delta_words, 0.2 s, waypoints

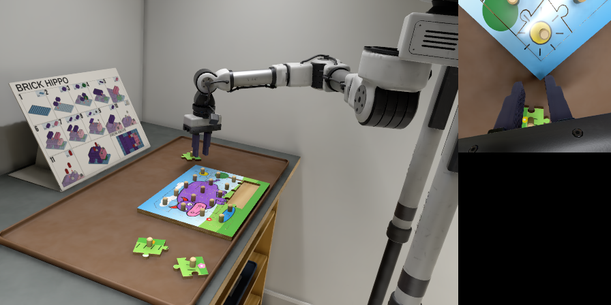R -48 415 1087, 1 100 0, -79 1 -61, 27. Base. Camera 482, 4 35 94, 99 -10 0

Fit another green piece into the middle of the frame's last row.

R left 19 away 53 tipaway 0 B500500500
